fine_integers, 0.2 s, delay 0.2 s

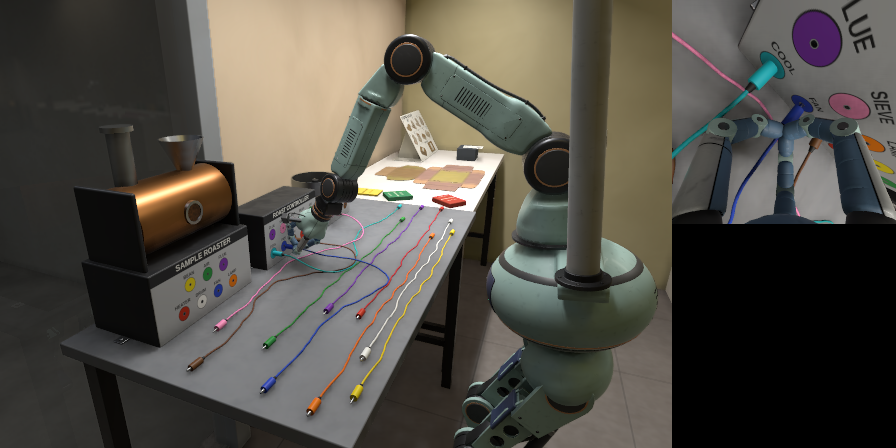R 611 18 41, 61 -10 -79, 25 -92 30, 1, tips 0 -9 133, 7 3 130, -6 6 134. Base. Camera 4 1033 534, 40 -85 -34, -91 -42 -1
61068,1835,4096,27387,4944,9019,92,0,-930,13264,684,292,13002,-622,600,13366,0,0,0

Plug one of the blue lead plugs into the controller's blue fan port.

62799,1836,4195,27339,4916,9191,0,0,-286,12862,228,140,12744,289,-179,12516,-22,3,0
